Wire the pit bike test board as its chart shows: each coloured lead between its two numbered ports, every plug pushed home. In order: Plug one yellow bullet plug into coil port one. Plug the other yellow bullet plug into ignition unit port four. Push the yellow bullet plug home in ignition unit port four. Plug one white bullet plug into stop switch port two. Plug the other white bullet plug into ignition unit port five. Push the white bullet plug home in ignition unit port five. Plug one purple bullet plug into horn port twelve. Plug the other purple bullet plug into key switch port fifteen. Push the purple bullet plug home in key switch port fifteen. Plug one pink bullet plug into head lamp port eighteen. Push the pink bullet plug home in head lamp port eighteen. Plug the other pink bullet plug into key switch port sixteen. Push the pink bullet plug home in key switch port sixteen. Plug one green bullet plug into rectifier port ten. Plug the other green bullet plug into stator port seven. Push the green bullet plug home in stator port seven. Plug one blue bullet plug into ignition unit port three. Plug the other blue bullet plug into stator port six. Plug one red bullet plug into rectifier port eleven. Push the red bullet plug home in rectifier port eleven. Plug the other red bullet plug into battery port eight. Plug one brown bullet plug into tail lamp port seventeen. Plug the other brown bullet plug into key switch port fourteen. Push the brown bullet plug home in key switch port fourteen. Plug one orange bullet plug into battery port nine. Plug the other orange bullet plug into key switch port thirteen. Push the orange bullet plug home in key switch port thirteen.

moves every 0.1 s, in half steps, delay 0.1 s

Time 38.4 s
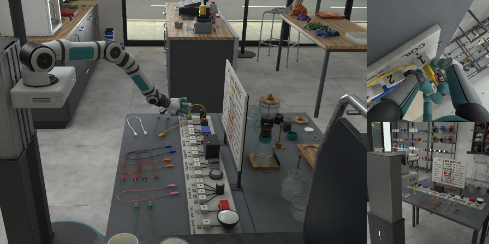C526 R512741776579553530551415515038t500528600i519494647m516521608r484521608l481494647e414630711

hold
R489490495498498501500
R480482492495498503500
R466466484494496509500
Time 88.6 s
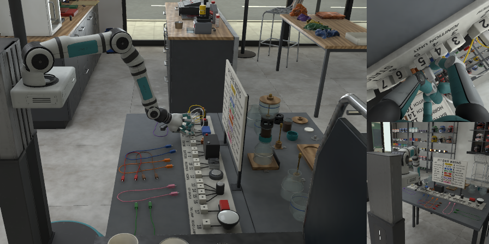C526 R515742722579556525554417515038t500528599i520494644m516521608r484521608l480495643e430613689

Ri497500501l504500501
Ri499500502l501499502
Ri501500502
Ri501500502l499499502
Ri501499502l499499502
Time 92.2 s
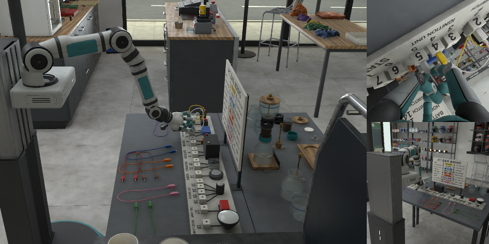C526 R516739722579554529552416516038t500528599i511506641m516521608r484521608l490507641e430611687

hold
hold
Ri506498500l494498500
hold
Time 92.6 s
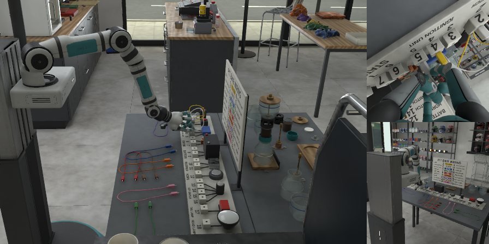C526 R516739723580554526552416514038t500528600i511506641m516521608r484521608l490507641e430611688

hold
Ri505496500l495495500
Ri507494502l494493502
Ri505492504l495492504
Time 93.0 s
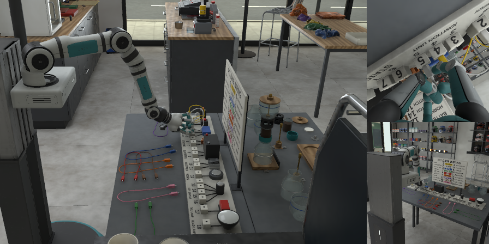C526 R515741722579555525553417514038t500528599i517503640m516521608r484521608l483504641e430612688

R499498498i500494503l499493503
Ri497496502l502495502
Ri498497502l501497502
hold
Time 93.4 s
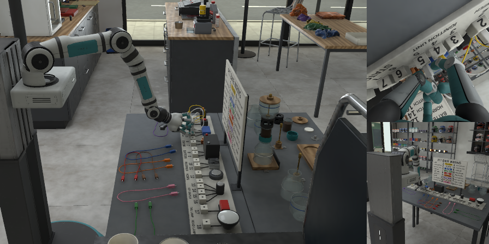C526 R515741722579555525553417514038t500528600i519496644m516521608r484521608l481495644e430612688

Ri501499502l500499502
hold
R496496498
R487488494498500501500
R474476493501500504500
R454462499507506514500
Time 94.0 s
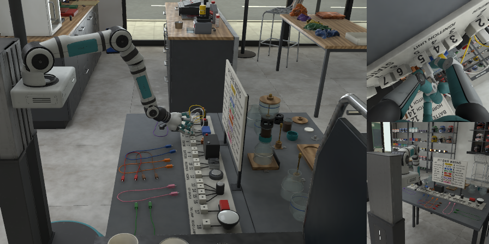C526 R512739722579557525555418515038t500528599i520494647m516521608r484521608l481494647e429608688

R442450510514516524500
R447458533524526532500
R460474553533532536500
R471486558536536536500
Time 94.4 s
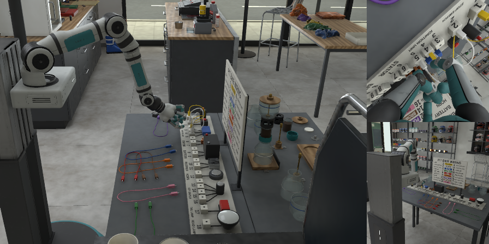C526 R501731728569569523572431490038t500528600i520494647m516521608r484521608l481494647e423594692

R476490554536540536500
R478490550534540537500
R479492548534540537500
R480494547534540537500
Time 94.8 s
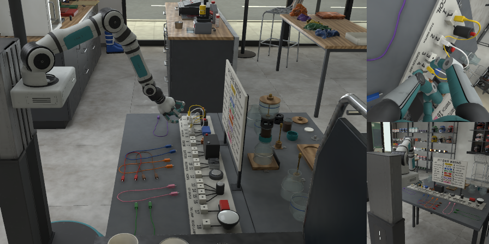C526 R496730740555580524578461452038t500528599i520494647m516521608r484521608l481494647e419591696

R479496545531540537500
R481498544531540537500
R481498544531540537500
R478498543531540539500
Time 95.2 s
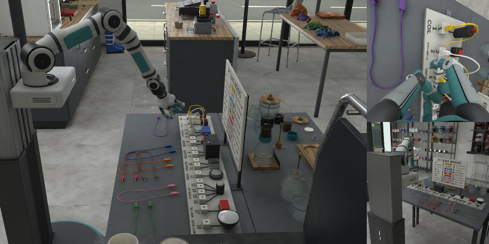C526 R492730750539587529565496424038t500528600i520494647m516521608r484521608l481494647e419592698

R478500543529540541500
R479504545528540542500
R479508548526538543500
R479514548526538543500
